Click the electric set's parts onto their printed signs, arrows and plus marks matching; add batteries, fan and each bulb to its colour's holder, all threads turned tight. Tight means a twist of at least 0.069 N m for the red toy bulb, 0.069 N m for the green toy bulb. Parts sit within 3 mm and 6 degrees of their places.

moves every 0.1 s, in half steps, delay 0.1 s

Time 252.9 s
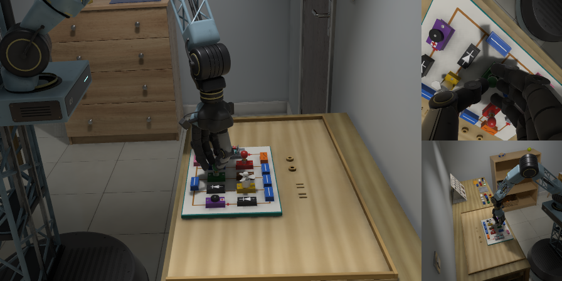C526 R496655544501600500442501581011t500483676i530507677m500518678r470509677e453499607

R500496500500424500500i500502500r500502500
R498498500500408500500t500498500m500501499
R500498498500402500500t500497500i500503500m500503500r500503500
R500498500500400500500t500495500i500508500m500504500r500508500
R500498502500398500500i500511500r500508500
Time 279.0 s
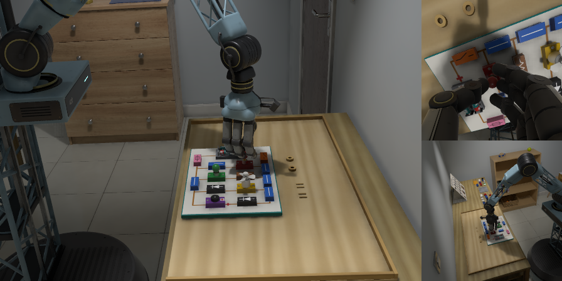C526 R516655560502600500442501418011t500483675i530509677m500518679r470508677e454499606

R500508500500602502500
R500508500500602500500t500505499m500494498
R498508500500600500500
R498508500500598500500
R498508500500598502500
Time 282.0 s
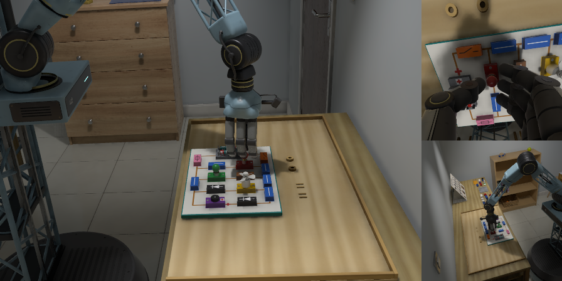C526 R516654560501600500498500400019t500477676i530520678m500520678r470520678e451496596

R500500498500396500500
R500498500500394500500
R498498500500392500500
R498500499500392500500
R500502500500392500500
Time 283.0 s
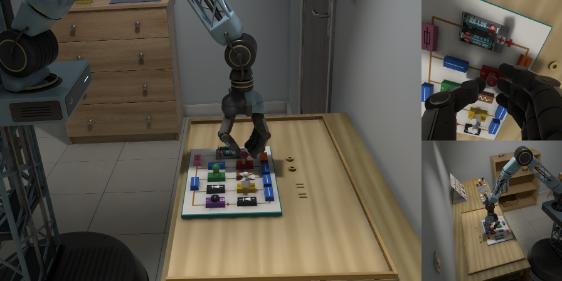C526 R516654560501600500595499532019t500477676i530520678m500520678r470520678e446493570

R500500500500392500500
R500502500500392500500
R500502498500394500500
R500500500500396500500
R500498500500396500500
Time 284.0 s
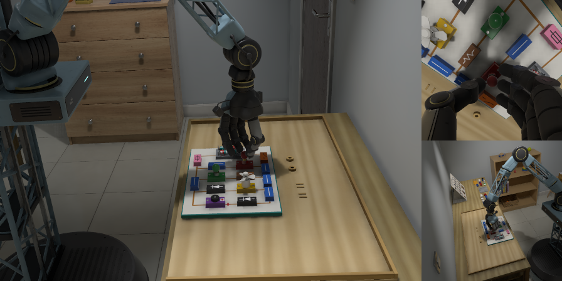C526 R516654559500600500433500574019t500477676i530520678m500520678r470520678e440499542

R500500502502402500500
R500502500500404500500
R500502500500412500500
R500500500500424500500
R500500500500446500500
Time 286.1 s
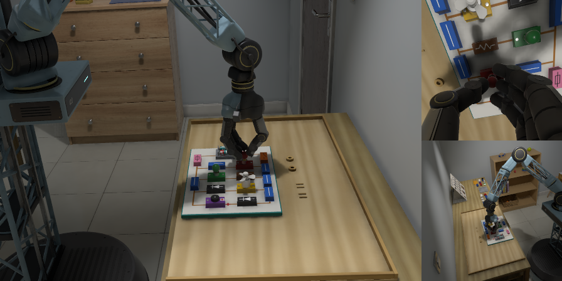C526 R516655559501600500407500538010t500483676i530509677m500517679r470508677e438504533

R498510500500602500500
R498510500500604500500
R500510502500606500500
R500510500500606500500
R500510500500606500500
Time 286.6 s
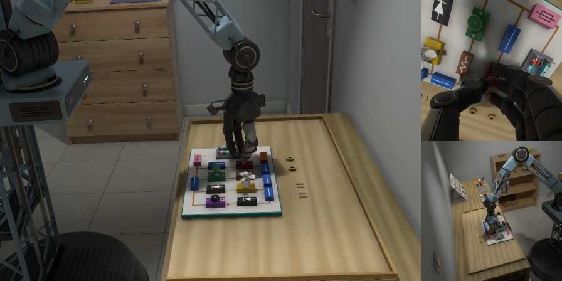C526 R516655559501600500477500597010t500483676i530509677m500517679r470508677e441498547

R500510502500608500500
R500510502500610500500
R500510502500612500500
R500510502500612500500
R500510500500610502500
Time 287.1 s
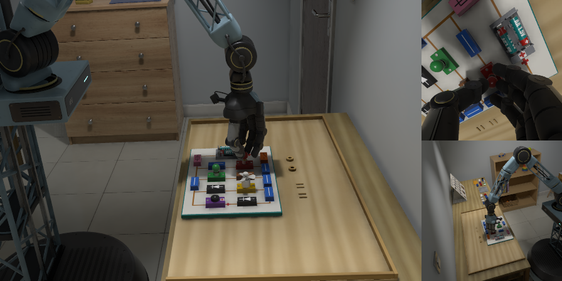C526 R516655560501600500576499565010t500483676i530509677m500517679r470508677e445494564

R500510500500610502500
R500510500500612500500
R500510502500612500500
R502510500500612500500
R502510500500612502500
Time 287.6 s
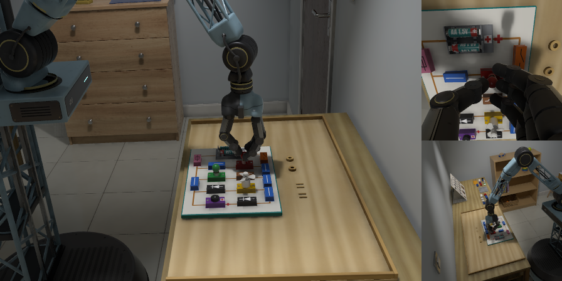C526 R516655560501600501598499479010t500483676i530509677m500517679r470508677e447494575

R500510500499610502500
R500510500498610500500
R500510500500612500500
R500510500500612500500
R500510500500610502500
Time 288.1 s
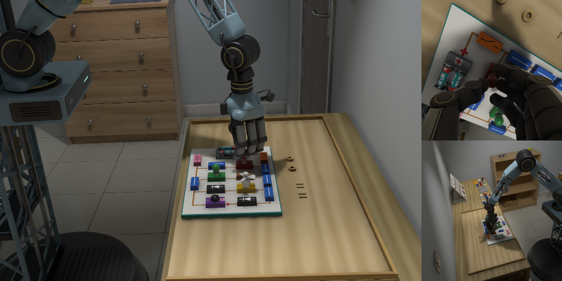C526 R516655560501600501523500403010t500483676i530509677m500517679r470508677e451496593

R500510500500608502500
R500510500500608500500
R500510500498606500500
R500510500498602500500
R500510500500600502500
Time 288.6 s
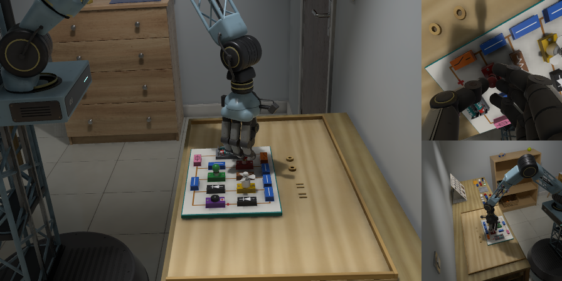C526 R516655560501600500440501420010t500483676i530509677m500517679r470508677e454499604

R498510500500602500500
R498510500500602500500
R498510500500600500500
R500510500500598502500
R498510500500596502500
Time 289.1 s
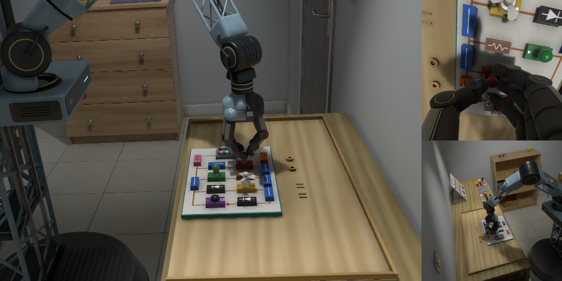C526 R516655560501600500400501500010t500483676i530509677m500517679r470508677e457505618

R498510500500596500500
R498510500500588500500
R498510500500576500500
R500510500500552500500
R500510502500524500500
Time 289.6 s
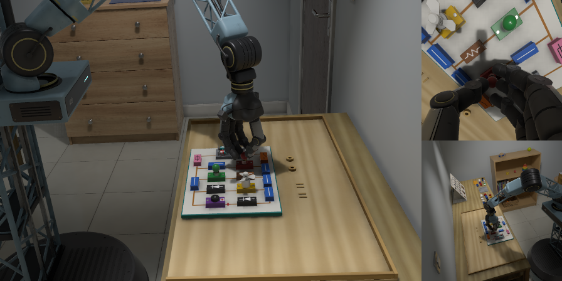C526 R516656560501600500428501570010t500483676i530509677m500517679r470508677e459512628

hold
hold
R500506500t500504499m500496499
R500504500500496500500t500501500m500499500
R500502502500474500500t500499500m500501500
R500498502500450500500i500501500r500501500
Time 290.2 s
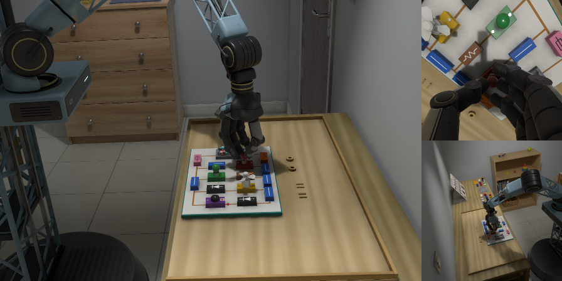C526 R516655560501600500431501573011t500483677i530509677m500518679r470508677e459513629

R500498500500428500500t500499500i500502500m500501500r500502500
R500498500500414500500t500499500m500501500
R502498500500408500500t500496500i500504500m500503500r500504500
R500498500500406500500t500495499i500508500m500505499r500509500
R500498500500404500500t500496499i500508500m500503499r500510500
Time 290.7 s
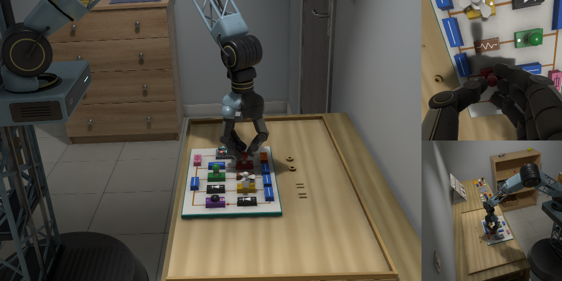C526 R516655560501600500400501506017t500480677i530512677m500520679r470511677e457505618

R500498500500400500500t500499500i500506501m500500499r500507501
R500498500500400500500m500498500r500504501
R500500500500400498500t500501500
R498500500500400500500
R498500500500398500500t500500499m500499500
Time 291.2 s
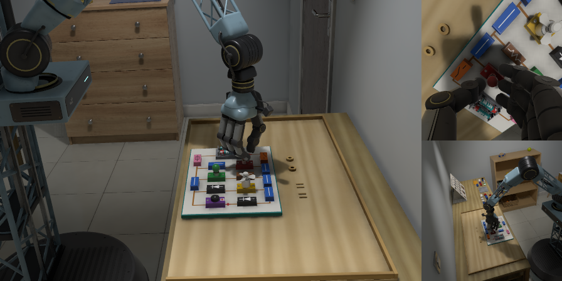C526 R516655560501600500435501424020t500478676i530519678m500521678r470519678e454499605

R500500500500396500500
R500500500500394500500
R500498500500394500500
R498500500502396500500
R498500499502396500500
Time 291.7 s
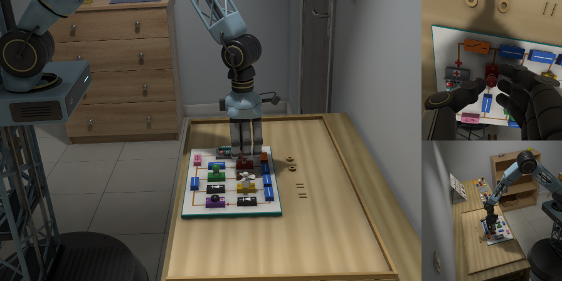C526 R516655560501600499518499402019t500478676i530519678m500520678r470520678e451495594

R500500498500394500500
R500500500500392500500
R500500500500390500500
R500500498500390500500
R500500498500390500500
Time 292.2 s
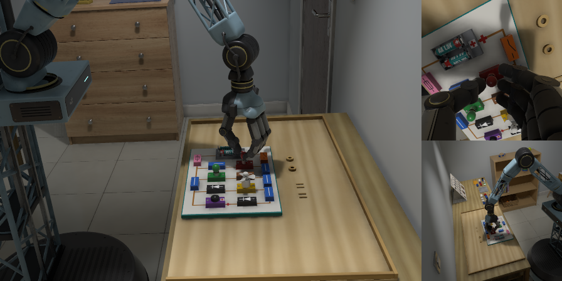C526 R516655560501600500592499462019t500478676i530519678m500520678r470520678e448493579

R500500500500390500500
R500500500500390502500
R500500500500390502500
R500500500500390500500
R498502499500394500500
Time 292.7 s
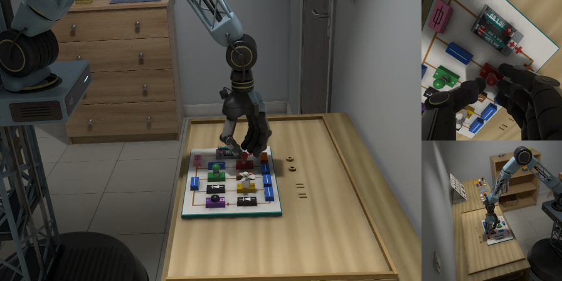C526 R516655560501600500580500560019t500478676i530519678m500520678r470520678e445494565

R498502500500396500500
R500500500500396500500
R502498500500394500500
R500500500500394502500
R500502500502396501500
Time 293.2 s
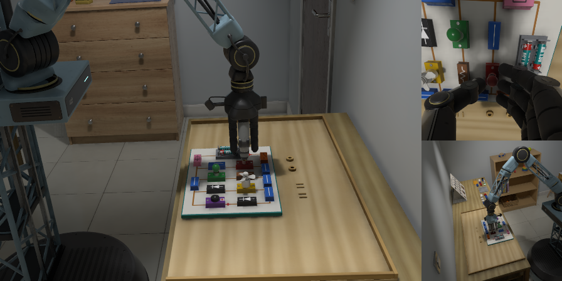C526 R516654559501600499494501600019t500478676i530519678m500520678r470520678e442496551

R500500500502398500500
R500500500500400500500
R500500502500400500500
R500502500500402500500
R500502498500414500500
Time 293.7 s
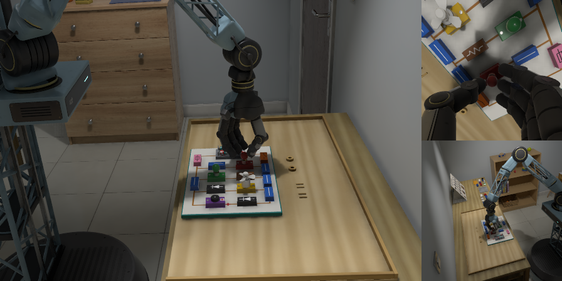C526 R516655560500600500415500552019t500478676i530519678m500520678r470520678e439502537

R500500500500432500500
R500500502500462500500
R500500500502486500500
hold
hold
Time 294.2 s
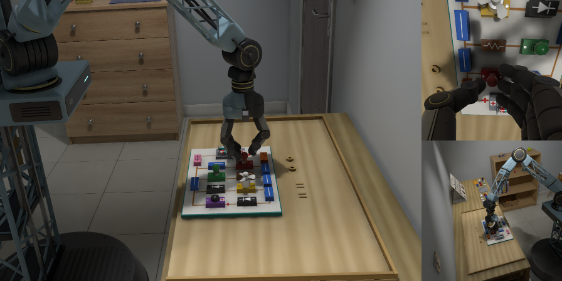C526 R516655560501600500400501504019t500478676i530519678m500520678r470520678e437506530

R498500500t500501500i500498500m500499500r500499500
Rt500504500i500495500m500495500r500495500
R500502500i500495500
R500504500t500504500i500495500m500495500r500495500
R500504502t500504500i500495500m500499500r500495500
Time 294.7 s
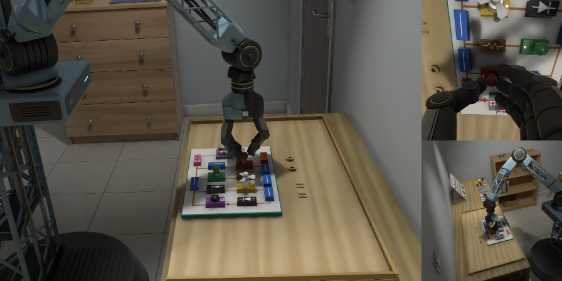C526 R516655559500600500400500504013t500481675i530515678m500517678r470516678e437506530

R500504500500504500500t500504500i500495500r500495500
R500506500500526500500t500499500i500494500r500495500
R500506500500552500500i500495500r500495500
R500506502500574500500t500505498i500498499m500496499r500498499
R500506500500590500500
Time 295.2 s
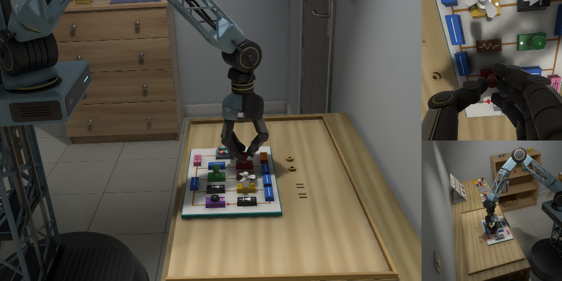C526 R516656559501600500403500523013t500481676i530508678m500518678r470509678e438505532

R500506500500598500500
R500508502500602500500
R500508502500604500500
R500508502500606500500
R500508502500608500500
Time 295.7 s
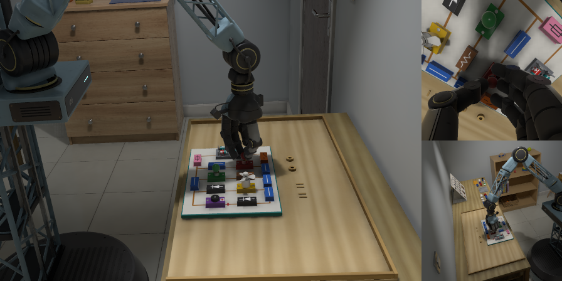C526 R516656559501600501456500590012t500483675i530508677m500518678r470509677e441499545

R500506502500608500500
R500506502500608502500
R500508502500608502500
R500508502500608500500
R500506502498610500500
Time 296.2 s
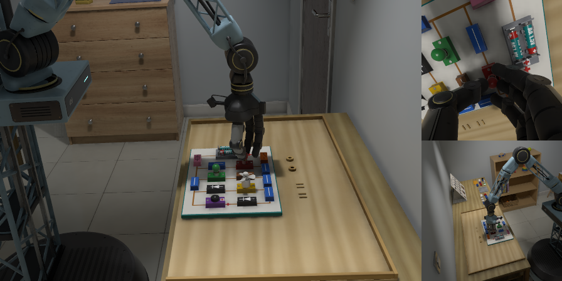C526 R516656560501600501551499586012t500483675i530508677m500518678r470509677e444496559

R500506502498612500500
R502508501500614500500
R500506500500614500500
R500506500500614500500
R500508500500614500500
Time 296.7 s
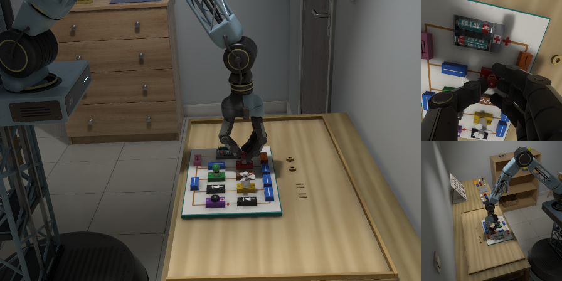C526 R516656560501600500600499501012t500483675i530508677m500518678r470509677e448494574

R502506500500614500500
R502506500500612502500
R500506500500610502500
R500506500500608500500
R500506500500608500500
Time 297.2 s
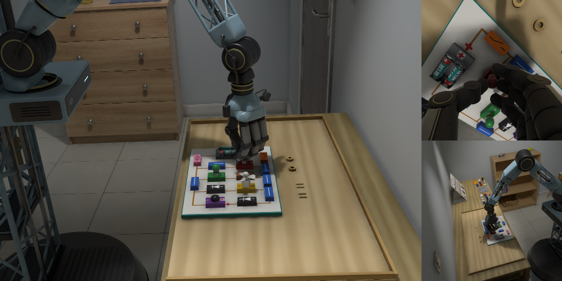C526 R516656560501600501552500415012t500482675i530508677m500518678r470509677e451495588

R500506500500608500500
R500506500498606500500
R500506500498604500500
R502506500500604500500
R501506498500604500500
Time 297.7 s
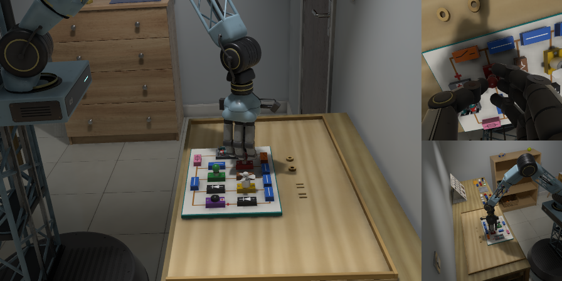C526 R516656560501600500450501413013t500482675i530508677m500519679r470509677e455500606

R500506498500602500500t500504499m500493498
R500504500500600500500
R500504500500594502500
R500504498500580502500
R500504500500560500500
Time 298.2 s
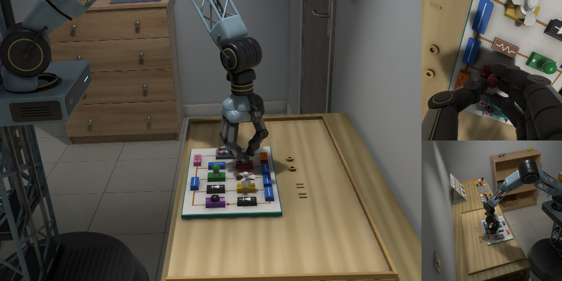C526 R516657560501600500403501477014t500482676i530508677m500519679r470509677e457505616

R498504500500532500500
hold
hold
R500502500t500504499m500494498
R500498500t500502500m500497499
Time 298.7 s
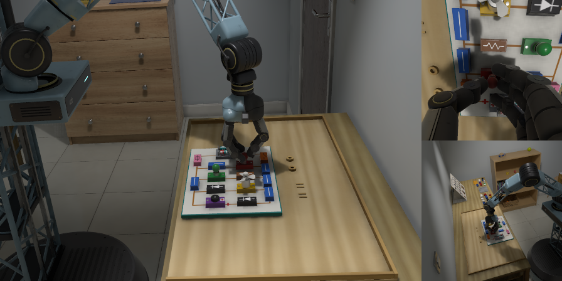C526 R516657560501600500400501504014t500482676i530508677m500519679r470509677e458507620

R498494500t500499500m500501500
R498490500i500501500r500501500
R500484500i500502500m500501500r500502500
R500476500t500499500i500503500m500502500r500503500
R500456500t500495500i500510501m500504500r500510501
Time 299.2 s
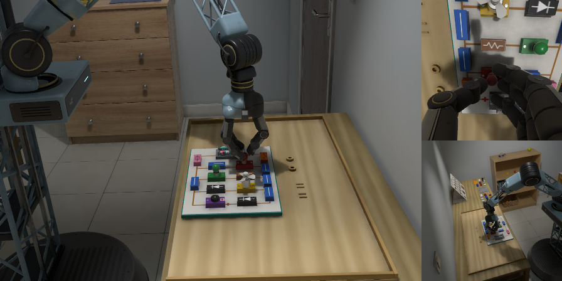C526 R516654560501600500400501504016t500481676i530509677m500520679r470510677e457506620

R498434500500496500500t500492500i500514501m500506499r500513501
R494412500500492500500t500489500i500515500m500508499r500514500
R484402500500488500500t500488500i500513500m500510499r500513500
R466408503500484500500t500488500i500512500m500511500r500512500
R447426503500484502500t500490500i500510500m500509500r500510500
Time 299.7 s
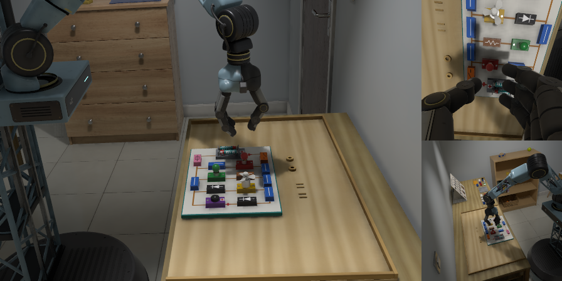C526 R513633560502600500400502497038t500469676i530527678m500531678r470527678e446495621

R435456502500486502500t500495500m500504500
R433484503500490502500m500501500
R443500504500494502500m500499500
R459502502498496500500
R480500501
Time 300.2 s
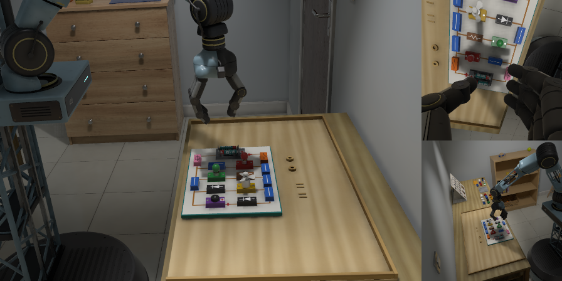C526 R498625561501600501401501488050t500462676i530535678m500536678r470535678e431483619

hold
R500502500500500502500
hold
hold
hold
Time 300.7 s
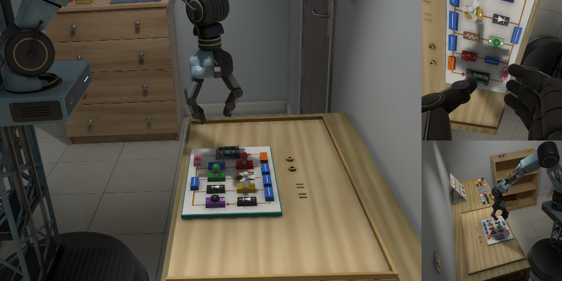C526 R496625561501600500401501487050t500462676i530535678m500536678r470535678e429481619

hold
hold
hold
hold
hold
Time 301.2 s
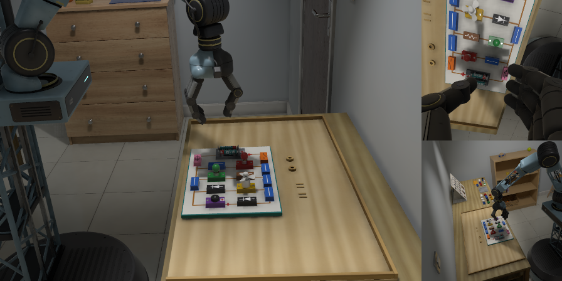C526 R496625561501600500401501487050t500462676i530535678m500536678r470535678e429482619

hold
hold
hold
hold
hold
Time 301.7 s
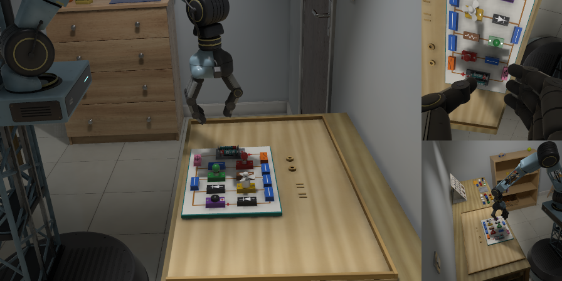C526 R496625561501600500401501487050t500462676i530535678m500536678r470535678e429482619

done
